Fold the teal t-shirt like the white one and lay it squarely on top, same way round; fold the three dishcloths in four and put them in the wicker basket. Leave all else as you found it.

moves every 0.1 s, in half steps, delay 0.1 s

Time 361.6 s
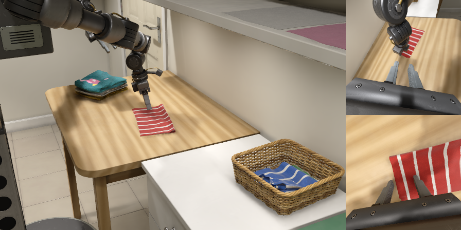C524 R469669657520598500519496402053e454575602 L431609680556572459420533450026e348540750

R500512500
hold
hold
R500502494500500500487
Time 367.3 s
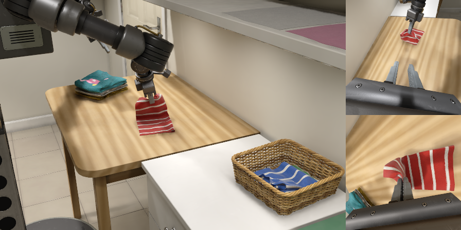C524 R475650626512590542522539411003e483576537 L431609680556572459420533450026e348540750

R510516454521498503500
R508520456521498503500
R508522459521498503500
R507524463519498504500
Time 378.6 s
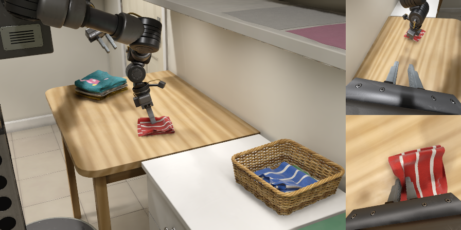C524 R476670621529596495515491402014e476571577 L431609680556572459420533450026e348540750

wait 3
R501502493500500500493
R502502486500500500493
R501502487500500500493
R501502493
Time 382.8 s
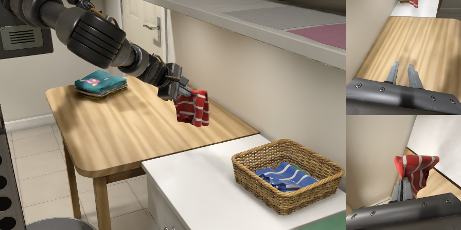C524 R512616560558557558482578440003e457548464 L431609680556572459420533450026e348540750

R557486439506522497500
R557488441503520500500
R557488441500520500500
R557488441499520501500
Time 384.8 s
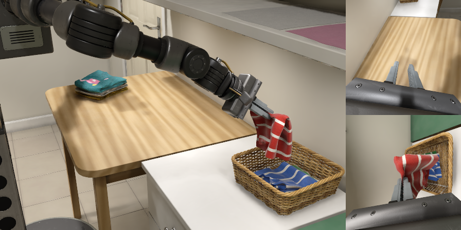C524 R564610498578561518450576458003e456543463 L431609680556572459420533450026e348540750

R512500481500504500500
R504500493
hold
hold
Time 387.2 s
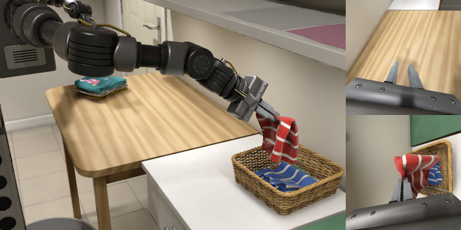C524 R566610494578561516449576459003e455553461 L431626680556572459420533450026e349555750

Re497530497 L500546500e500544500
Re499530499 L500542500e500540500
Re499530499 L500538500e499538501
R500500500e500530500 L500536500e499536501
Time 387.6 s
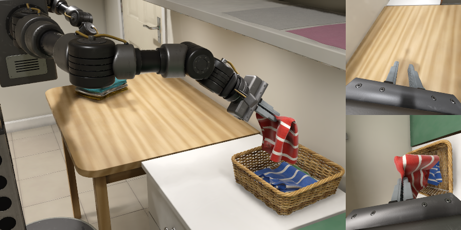C524 R566610494578561516449576459003e454559461 L431635680556572459420533450026e349564750

R500500500e500528500 L497532500e499534501
Re500532500 L497528500e497532500
Re501528501 L500522500e499528501
L501516501
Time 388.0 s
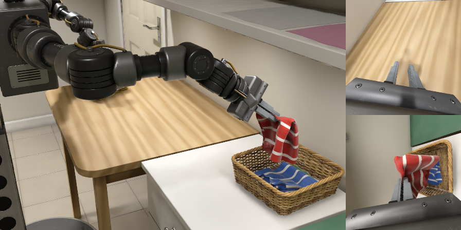C524 R566610494578561516449576459003e454565460 L431641680556572459420533450026e348571750

Re501508501 L500512500e500510500
hold
hold
hold
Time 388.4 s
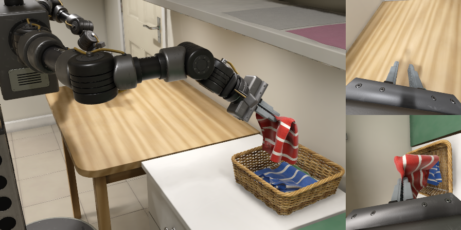C524 R566610494578561516449576459003e454568460 L431643680556572459420533450026e348573750

R500502500
hold
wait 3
R499508499499500504500
R496518496499500507500
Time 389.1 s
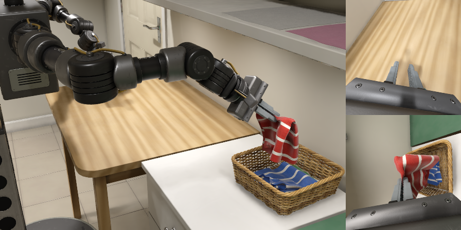C524 R566610494578561516449576459003e454568460 L431643680556572459420533450026e349573750

R493530496496500510500
R491540495496500513500
R494546495496502516500
R494548495495502517500
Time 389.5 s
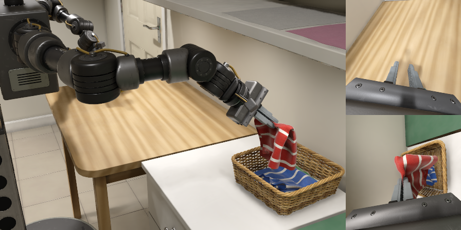C524 R565615494574566514445571457003e456568462 L431643680556572459420533450026e349573750

R497550497494502519500
R499550499494502519500
R501546501494502519500
R501542501492500517500
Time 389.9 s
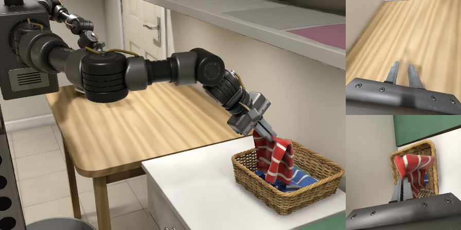C524 R564625493565575511436563456003e461569466 L431643680556572459420533450026e349573750

R501536501495500514500
R501526501496502510500
R501512501497502506500
hold
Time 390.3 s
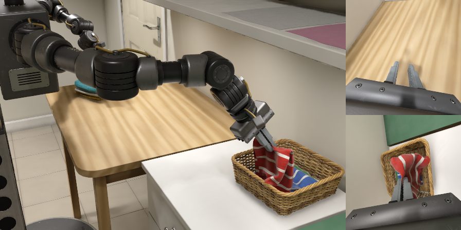C524 R565633493558581508430554454003e466570471 L431643680556572459420533450026e349573750

hold
hold
R500500500
hold
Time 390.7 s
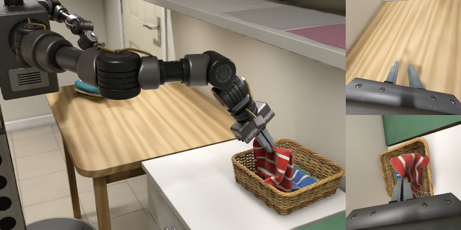C524 R565633493557582507429553454003e467570472 L431643680556572459420533450026e349573750

hold
hold
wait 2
R506504503499500501500
R510510507
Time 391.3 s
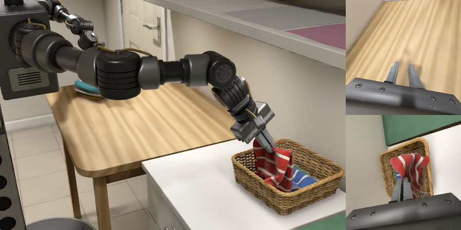C524 R565633493557582507429553454003e467570472 L431643680556572459420533450026e349573750

R519518512499500504500
R523524513497500506500
R526526516496502507500
R528528517495502506500
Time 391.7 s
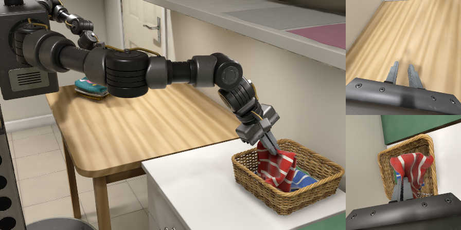C524 R569637495554584506427550453003e471571477 L431643680556572459420533450026e349573750

R529528519
R529530519
R530530517499500499500
R529530516500500497500
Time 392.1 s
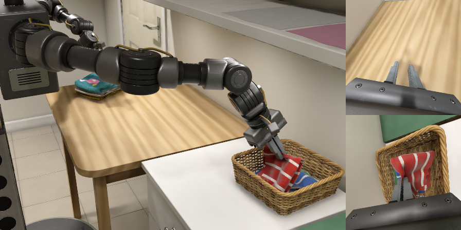C524 R575643499552585504426548453003e478573486 L431643680556572459420533450026e349573750

R530530517501500496500
R528530517500500494500
R529530519500500494500
R528532517500500494500
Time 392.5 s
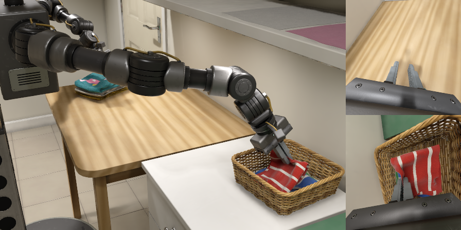C524 R581649503555584504428550453003e482577494 L431643680556572459420533450026e349573750

R526530516501500493500
R522528512500500492500
R517522511
R513518507500500494500
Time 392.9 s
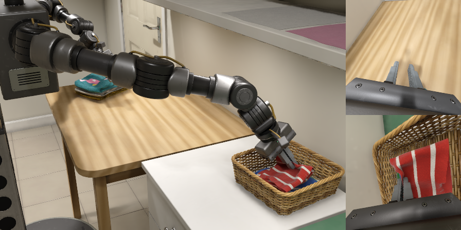C524 R586655505559581504430553453003e485582502 L431643680556572459420533450026e349573750

hold
R501504501
hold
hold
hold
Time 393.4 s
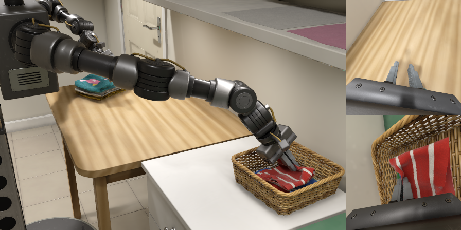C524 R587657506560580505431555453003e485584504 L431643680556572459420533450026e349573750

R500500500500500500537
hold
hold
hold
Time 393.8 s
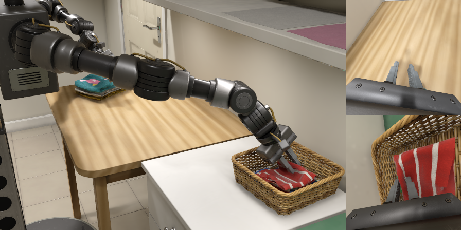C524 R587657506560580505431555453026e485584504 L431643680556572459420533450026e349573750

hold
hold
R500498500
R500496500
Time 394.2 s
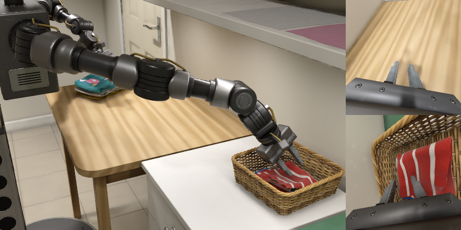C524 R587657506560580505431555453040e485584504 L431643680556572459420533450026e349573750

R500494500
R500492500
R500490500
R499486499
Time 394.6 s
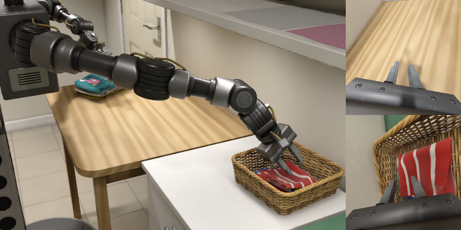C524 R587656506560580505431555453040e485584504 L431643680556572459420533450026e349573750

R494482497501500501500
R491474495
R488468495503500503500
R484462493504500501500e487470461
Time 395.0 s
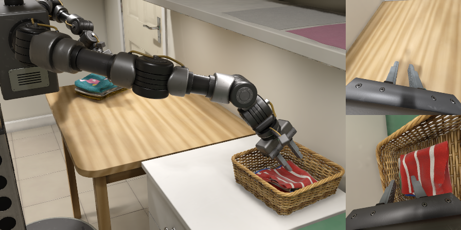C524 R586652506560580505431555453040e484582501 L431643680556572459420533450026e349573750

R481462491504498498500
R477462490503498497500
R474464492504498496500
R473466494504500496500
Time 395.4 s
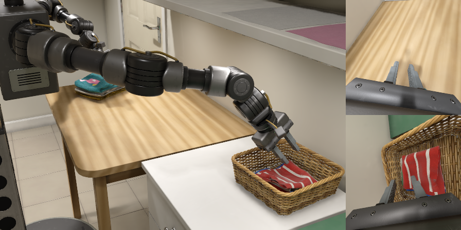C524 R582644504560579507432556454040e481577492 L431643680556572459420533450026e348574750

R474470492503500494500
R477474495
R480482495503498497500
R487490496
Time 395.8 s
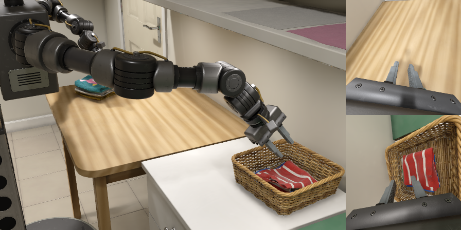C524 R577639503563577509434559455040e475574482 L431643680556572459420533450026e348574750

hold
hold
hold
R490494499501500499540 L501494499500498500540
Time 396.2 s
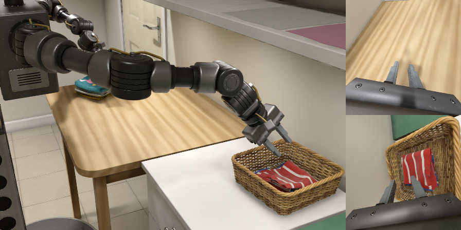C524 R576638503563577510434560455040e473574479 L431643680556572459420533450026e348574750

R474486495501500496500 L503488497500498500540
R459478492504500493500 L503482494500500500540
R449474491505498491500 L503478491500502500540
R442474492507498490500 L505474488500500500539
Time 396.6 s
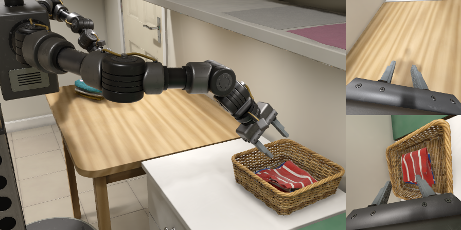C524 R570635502566575511436563456071e469573474 L431641679556572459420533449048e349573750

R438474497507498490500 L508472486
R436478501504498490500 L508474486
R435484505503496491500 L509474484
R434486512 L511474483
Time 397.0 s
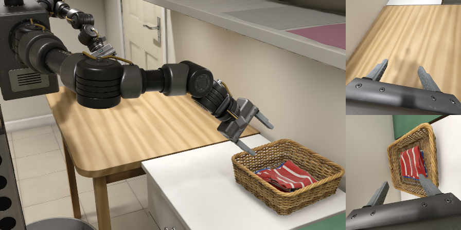C524 R558630501571569514441569457080e456571462 L433635677556572459420533449080e352570749

R434488515500496497500 L512474481
R433490519498496496500 L513476480
R432492524498496496500 L513476477
R432492527498496496500 L515476475
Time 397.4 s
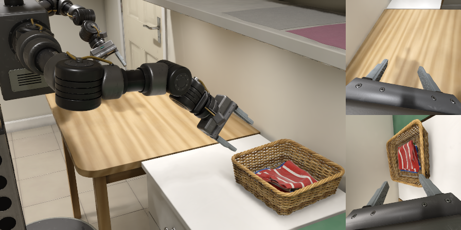C524 R545628504573567516445570455080e447570455 L435630673556572459420533449080e357567749

R432492527498496496500 L513478474
R430496525497496497500 L516478474e542476490
R430498525497494497500e468498484 L517478472e544474491
R432500524496494499500 L520480467e549474486
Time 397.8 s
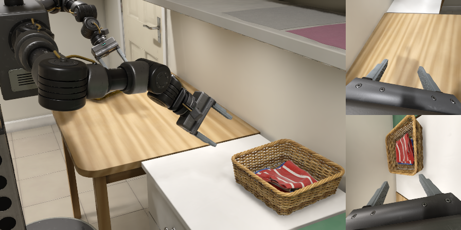C524 R531626510574565516448571453080e439568451 L438626668556572459420533449080e365563747

R434502524494494500500 L521482462
R439500522494494500500 L521480462
R441500522493494499500 L521484465
R451500517496496499500 L517488470
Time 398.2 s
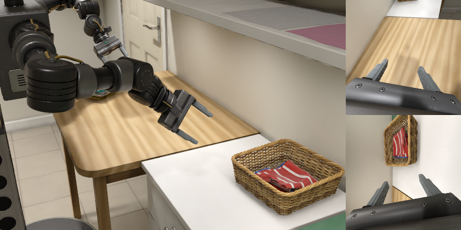C524 R518627514574565517450570448080e434568449 L443622660556572459420533449080e375558744

R465500514497496500500 L513492477
R480500506 L508494486
L504498496
hold
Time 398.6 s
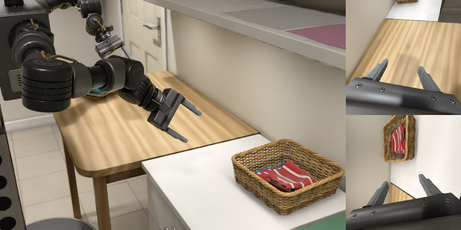C524 R511627516574565517452569446080e432567448 L445621656556572459420533449080e382556741

hold
hold
hold
hold
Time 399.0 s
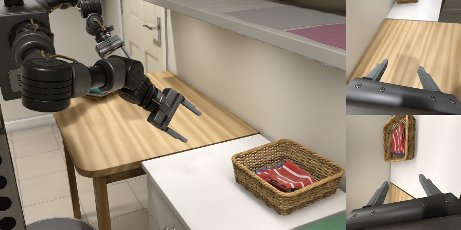C524 R511626516574566517452569446080e432567448 L445621656556572459420533449080e382556741

hold
hold
hold
hold
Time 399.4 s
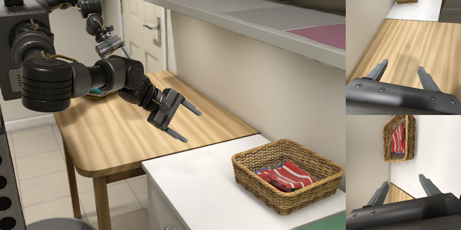C524 R511627516574566517452569446080e432567448 L445621656556572459420533449080e382556741

hold
hold
hold
hold
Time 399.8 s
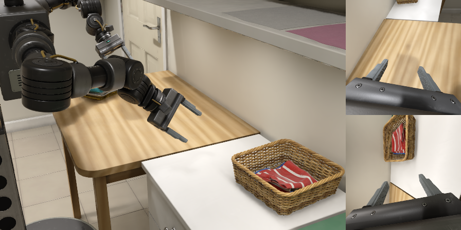C524 R511627516574566517452569446080e432567448 L445621656556572459420533449080e382556741

done
